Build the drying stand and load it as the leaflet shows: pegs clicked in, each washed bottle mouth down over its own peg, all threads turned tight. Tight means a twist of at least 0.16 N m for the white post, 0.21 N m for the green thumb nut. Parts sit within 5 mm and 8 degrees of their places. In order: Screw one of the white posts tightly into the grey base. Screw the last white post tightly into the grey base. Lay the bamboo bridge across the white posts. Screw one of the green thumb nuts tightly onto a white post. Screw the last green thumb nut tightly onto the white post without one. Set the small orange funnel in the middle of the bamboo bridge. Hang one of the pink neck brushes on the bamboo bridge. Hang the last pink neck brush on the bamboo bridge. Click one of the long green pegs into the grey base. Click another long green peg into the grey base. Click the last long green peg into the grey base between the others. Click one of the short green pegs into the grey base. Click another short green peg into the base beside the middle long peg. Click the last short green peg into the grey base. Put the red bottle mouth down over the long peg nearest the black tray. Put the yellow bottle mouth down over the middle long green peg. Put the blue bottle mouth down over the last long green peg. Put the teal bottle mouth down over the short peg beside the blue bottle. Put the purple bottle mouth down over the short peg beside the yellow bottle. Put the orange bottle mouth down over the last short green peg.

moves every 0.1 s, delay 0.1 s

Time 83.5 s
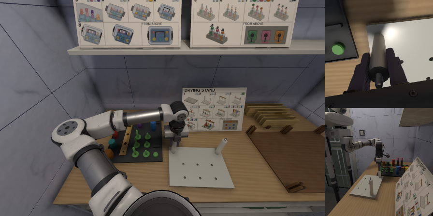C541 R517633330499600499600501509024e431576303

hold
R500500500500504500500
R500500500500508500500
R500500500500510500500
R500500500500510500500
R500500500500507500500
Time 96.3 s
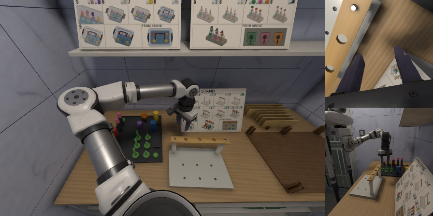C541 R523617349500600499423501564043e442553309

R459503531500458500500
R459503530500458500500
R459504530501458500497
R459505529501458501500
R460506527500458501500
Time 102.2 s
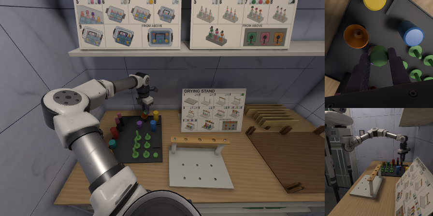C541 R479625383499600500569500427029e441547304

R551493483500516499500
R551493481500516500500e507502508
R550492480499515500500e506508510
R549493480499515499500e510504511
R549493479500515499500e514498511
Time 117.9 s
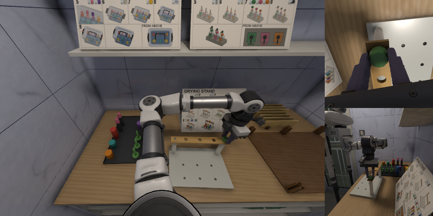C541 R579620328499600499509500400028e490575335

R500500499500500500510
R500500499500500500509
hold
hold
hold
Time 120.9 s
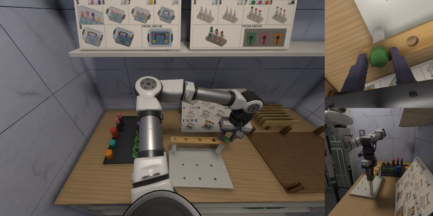C541 R579621328500600499400500502037e489553330

R500499500500445501500e501502501
R501499500500445501500
R500501500500445500500e501492497
R500500500500445500500
R500500500500458500482
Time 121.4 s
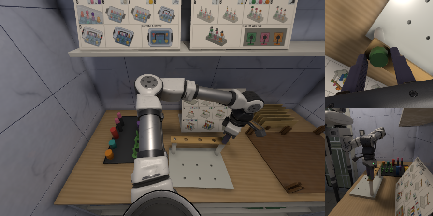C541 R579620328500600499448499414037e490549329

R500500500500480500500
R500500500500495500500
hold
hold
hold
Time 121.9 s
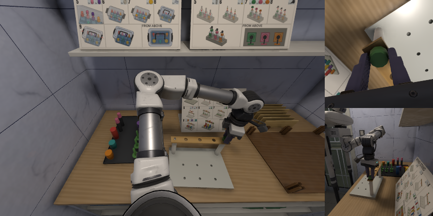C541 R579620328499600499464499407029e490547328

hold
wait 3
R500500500500521500500
R500500500500543500500
R500500500500551500500
R500500500500551500500
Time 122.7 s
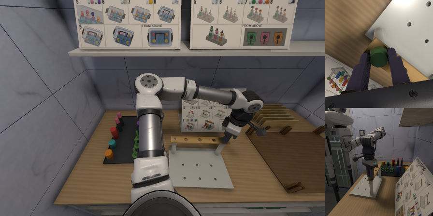C541 R579620328499600499423499436028e490551330

R500500500500551500500e498518506
R500500500500551500500
R500500500500551499500
R500500500500551499500
R500500500500551500500
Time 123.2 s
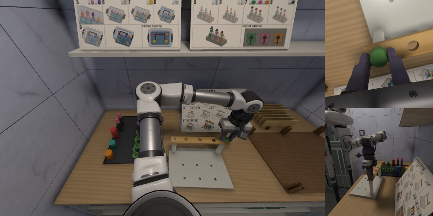C541 R579621328499600499404499527028e489559332

R500500500500551500500
R500500500500552499500
R500500500499552499500
R501500500499551500500
R501500499500551500500
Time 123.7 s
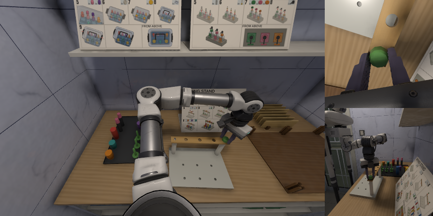C541 R579621328499600499468500595028e489564333

R500500499499551499500e500513502
R500500500499551499500
R501500499499551500500
R501500499499551500500
R500500499499552500500
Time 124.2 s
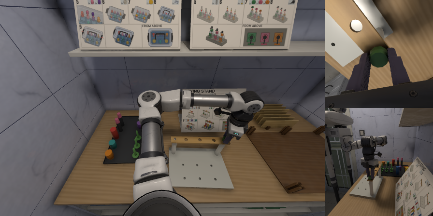C541 R579621328499600500559501580028e490569334

R500500499499552500500
R500500499499551500500
R500500499499551500500e501510501
R500500499499551500500
R500500499499551500500
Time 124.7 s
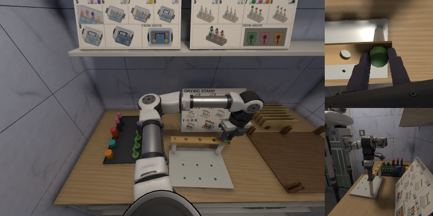C541 R579620328499600499600501496028e490573335

R500500499500552500500
R500500499500552500500
R500500499500551500500
R500500499500551500500
R500500499500551500500
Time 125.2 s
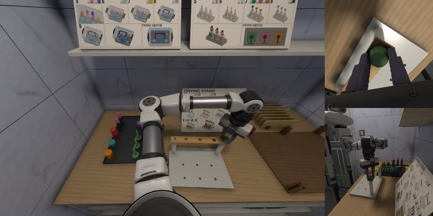C541 R579620328499600499553500415028e490576335

R500500499500548500500e501508501
R500500499500530500500
hold
R500500500500502500500
hold
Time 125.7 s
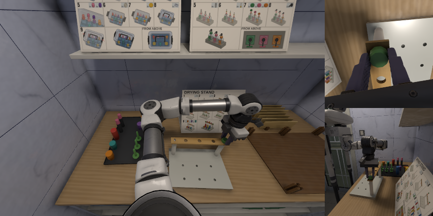C541 R579623328499600499510499400028e491580335

hold
R500500499500499500510
R500500499500499500509
hold
hold
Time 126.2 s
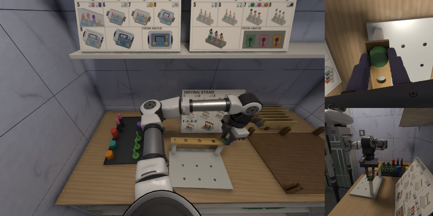C541 R579623328499600499510499401035e491580335

R500500500
hold
R500500501500497500500e498497500
R500500500500477500500e497481499
R500500500500456500500
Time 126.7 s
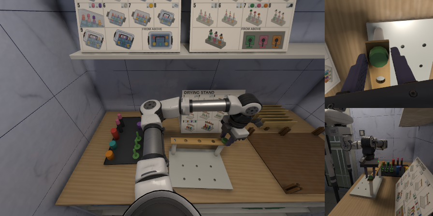C541 R579624328499600499525500403037e490577335

R499500500500447500500
R500500500500445500500
R500500500499445500500
R500500500499445500500
R500500500500445500500
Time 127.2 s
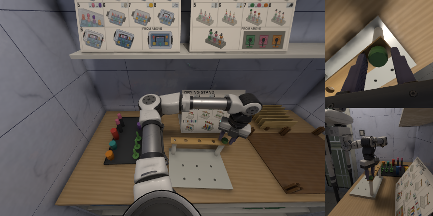C541 R579623328499600499596501471037e490572335

R500500500500445500500
R500500500500445500500
R500500500500445501500
R500500500500445500500
R500500500500445500500
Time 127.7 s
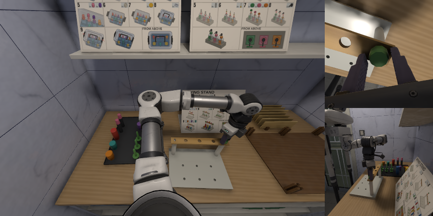C541 R579623328499600499574501568037e489567334

R499499500500446500500
R500499500500446500500
R500500500500445500500
R500500500500445500500e500492498
R500500500500445500500e500497499
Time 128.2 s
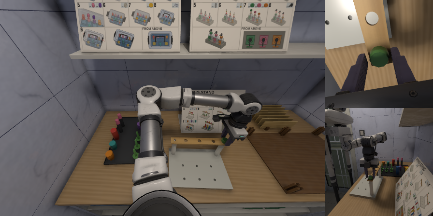C541 R579623328499600499479501598037e489562333

R500500500500445500500
R501500500500445500500
R500500500500445500500
R500500500500445500500
R500500500500445500500e501489497
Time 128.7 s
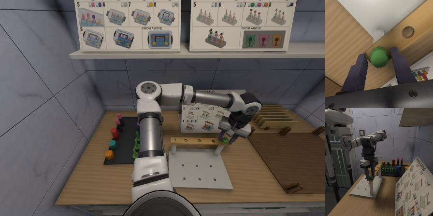C541 R579623328500600499405500531037e489556331

R500500500500445501500
R500500500500445501500
R500499500500446500500e501493498
R500500500500446500500
R500500500500445500500
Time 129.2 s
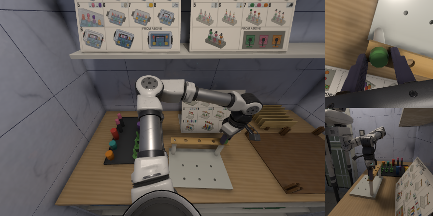C541 R579623328499600499424499435037e490551330

R500500500500449500481e502487495
R500500500500468500500
hold
R500500500500498500500
hold
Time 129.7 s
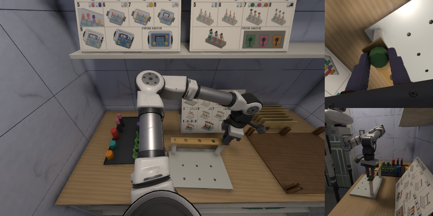C541 R579623328499600499465499406029e490547328

hold
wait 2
R500500500500522500500
R500500500500544500500
R500500500500551500500
R500500500500551500500e497518506
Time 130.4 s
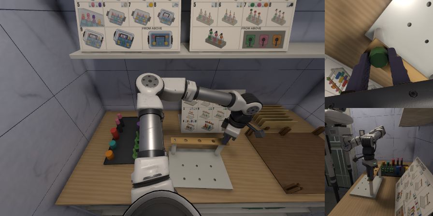C541 R579623328499600499423499436029e490551330

R500500500500551500500
R500500500500551499500
R500500500500551499500
R500500500500551500500
R500500500500551500500
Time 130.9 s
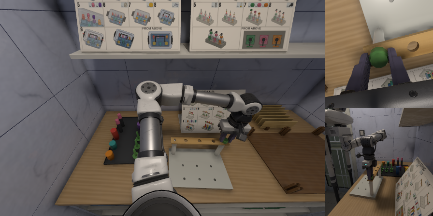C541 R579623328499600499404499527029e489559332

R500500500500551499500
R500500500499552499500
R501500500499552500500
R501500500500551499500
R501500500499551499500e499513502
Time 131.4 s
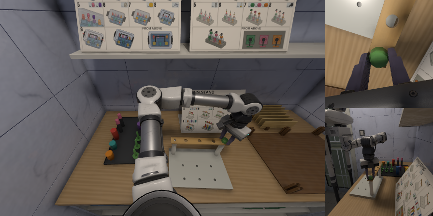C541 R579623328499600499468500595029e489564333

R501500500499551500500
R501500499499551500500
R501500499499552499500
R501500499499552500500
R501500499499551500500
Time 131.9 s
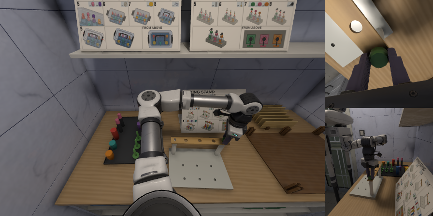C541 R579623328499600500560501580029e489568334

R501500499499551500500
R501500499499552500500
R500500499499552500500
R500500499499551500500
R500500499499551500500e502509501
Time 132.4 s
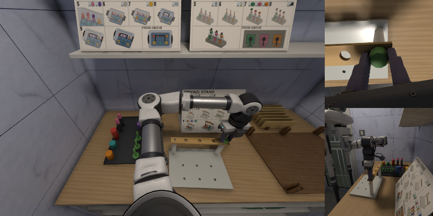C541 R579623328499600500600501496029e489572334

R500500499499551500500
R500500499500551500500
R500500499500552500500
R500500499500552500500
R500500499500551500500
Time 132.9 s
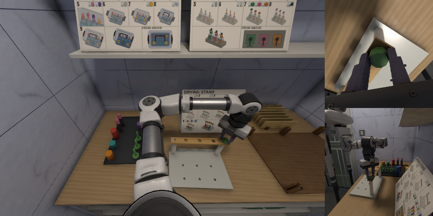C541 R579623328499600499553500415029e490575335

R500500499500548500500
R500500499500530500500
hold
hold
R499500500500500500500
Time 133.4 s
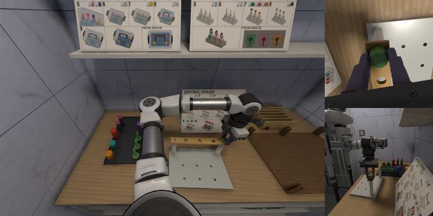C541 R579623328499600499510499400029e490576335

hold
hold
R500500499500500500510
R500500499500500500508
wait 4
R500500501500496500500
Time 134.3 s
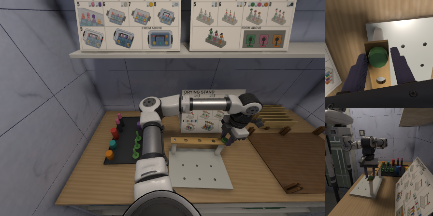C541 R579623328499600499509499400037e490576335

R500500501500477500500e501501500
R500500500500456500500
R500500500500447500500
R499500500500445500500
R499500500500445500500
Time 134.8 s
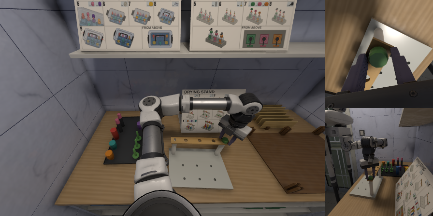C541 R579623328499600500582500442037e490574335

R500500500499445500500
R500500500499445500500e501498500
R500500500500445501500
R500500500500445500500
R500500500500445500500
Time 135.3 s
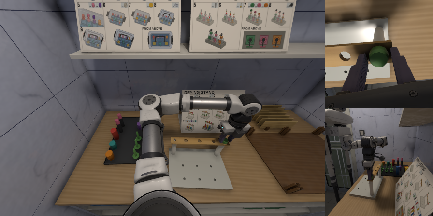C541 R579623328499600499595501531037e489572335

R500500500500445500500
R500500500500445500500
R500500500500445500500
R500500500500449500482
R500500500500468500500
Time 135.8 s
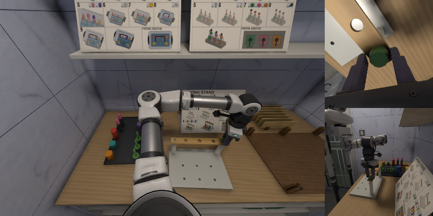C541 R579624328499600499523501597037e489568334

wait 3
R500500500500500500500
hold
hold
R500500499500518500500
R500500499500536500500
